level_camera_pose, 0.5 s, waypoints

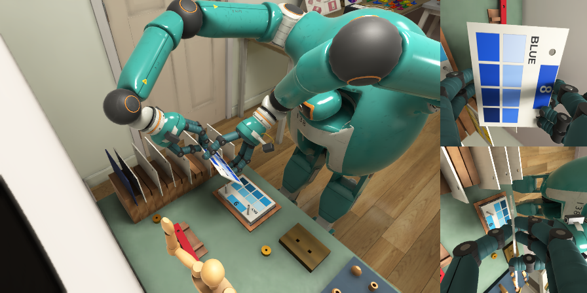R -61 481 524, 59 74 32, 65 -67 35, 0, tips 0 -9 145, 12 8 146, -12 8 146. L -4 522 499, -69 62 -37, -53 -79 -31, 100, tips 0 61 146, 12 -56 146, -12 -57 147. Base. Camera 1472, -1 68 73, 100 1 0
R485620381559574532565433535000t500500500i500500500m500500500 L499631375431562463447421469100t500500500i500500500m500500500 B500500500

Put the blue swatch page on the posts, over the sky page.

R479617382556577530568437537013t500493500i500506500m500505500 L501633374434566463444425466086t500494501i500505501m500504501
